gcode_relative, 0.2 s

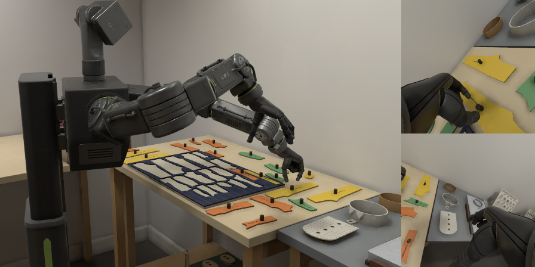R 457 -322 1121, 0 1 -100, 96 -29 0, 81, tips 13 -10 103, 18 89 104, 3 90 105, -11 90 102, -24 88 86. L 684 -38 896, 0 1 -100, -100 0 0, 17, tips 13 -19 104, 13 -60 105, 5 -37 62, -8 -33 55, -18 -33 50. Base. Camera -68 -1404 1432, 29 93 -24, 95 -30 0

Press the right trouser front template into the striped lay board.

T2 G91 G1 X0.1 Y-0.5 Z-1.6 A0.0 B0.0 C0.0 S14.3
T2 M100 (thumb) -0.2 -3.0 0.3
T2 M100 (index) 0.1 2.1 0.0
